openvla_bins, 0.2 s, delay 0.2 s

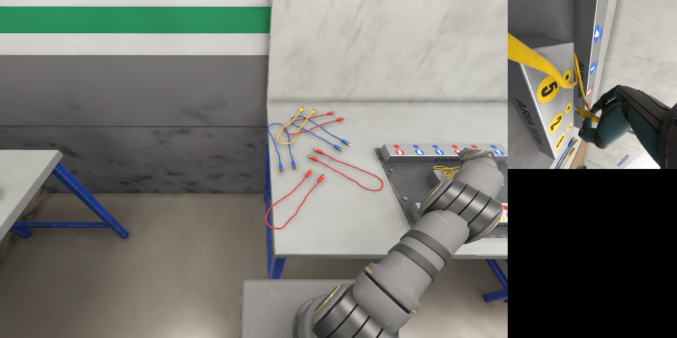R 719 -10 749, 80 40 45, 1 -76 65, 4, tips 17 26 90, 15 47 92, 5 38 53. Base. Head 0 50. Camera 651, 0 -64 -77

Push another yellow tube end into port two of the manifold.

128 129 129 126 130 127 0 128 128 128 128 128 128 128 128 128 128 128 128 128 128
